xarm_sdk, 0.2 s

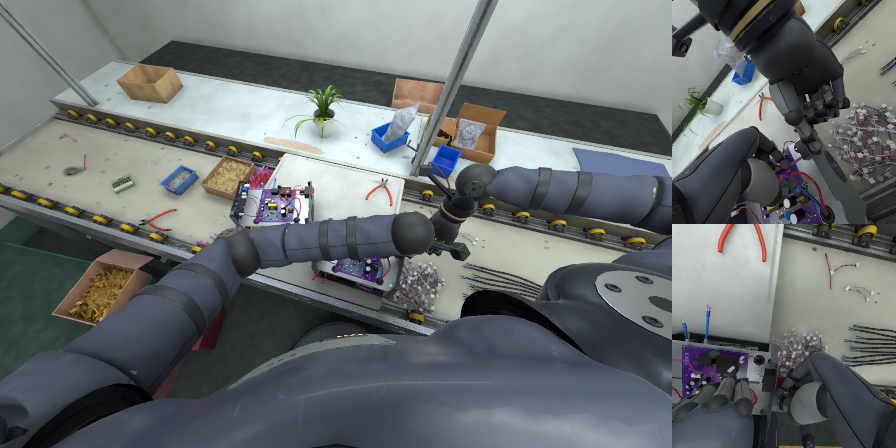R 290 -251 200, -43 72 -54, 24 -49 -84, 0, tips 12 44 122, 19 53 126, 6 44 68, -10 42 60, -21 40 55. L 314 -193 196, -12 21 -97, -87 46 20, 4, tips 15 -33 124, 15 -61 126, 7 -44 74, -10 -41 65, -22 -39 59. Base. Head -13 60. Camera 116 -16 731, 49 -11 -86, -23 -97 0
right.set_servo_cartesian([290.1, -251.3, 200.5, -123.0, 2.2, 29.4])
right.set_gripper_position(0)
right.move_thumb(11.6, 44.1, 122.0)
right.move_index(19.4, 52.5, 125.8)
right.move_middle(6.2, 44.1, 67.6)
right.move_ring(-10.0, 41.7, 60.4)
right.move_little(-21.3, 40.5, 54.6)
left.set_servo_cartesian([314.4, -193.1, 195.7, 168.1, 7.1, -119.2])
left.set_gripper_position(39)
left.move_thumb(14.7, -33.2, 124.5)
left.move_index(15.4, -61.1, 125.7)
left.move_middle(6.6, -43.9, 74.0)
left.move_ring(-9.9, -41.3, 65.1)
left.move_little(-21.7, -39.1, 59.2)
base.move(0.0, 0.0, 0.0)
head.move(-13.1, 59.6)

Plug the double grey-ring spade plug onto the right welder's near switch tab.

right.set_servo_cartesian([290.0, -251.2, 200.5, -123.0, 2.2, 29.4])
right.move_thumb(13.2, 44.8, 121.7)
right.move_index(19.4, 51.2, 125.8)
right.move_middle(6.3, 44.4, 67.3)
right.move_ring(-10.1, 41.6, 60.1)
right.move_little(-20.9, 40.4, 54.0)
left.set_servo_cartesian([314.6, -193.4, 195.5, 168.2, 7.0, -119.1])
left.set_gripper_position(38)
left.move_thumb(15.0, -33.1, 124.6)
left.move_index(15.2, -60.4, 125.6)
left.move_middle(6.6, -43.5, 73.2)
left.move_ring(-9.9, -40.3, 65.7)
left.move_little(-21.3, -39.0, 59.2)
